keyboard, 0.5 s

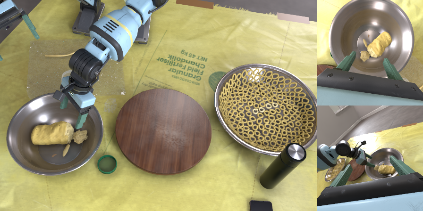R -342 795 687, 57 36 -74, -82 27 -50, 110. L -196 974 568, -28 93 -24, -63 1 77, 80. Camera 1124, 7 84 53, 100 -8 0

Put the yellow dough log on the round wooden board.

L> d10 f54 w15
